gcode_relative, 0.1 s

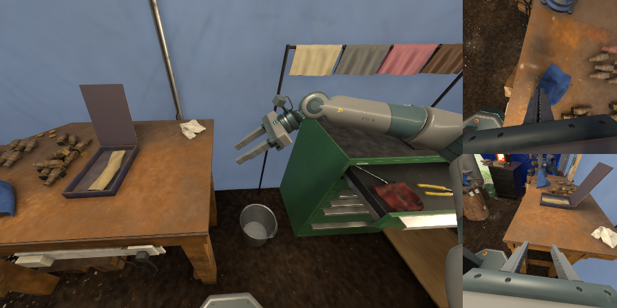R 541 -51 228, 0 77 -64, 100 0 0, 60. L 454 883 212, 7 15 -99, 91 39 13, 2. Base. Head -3 42. Camera 138 -2 591, 74 -4 -67, -5 -100 0

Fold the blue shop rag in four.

T2 G91 G1 X3.1 Y-4.7 Z16.3 A0.8 B-0.4 C-0.6 S0.9
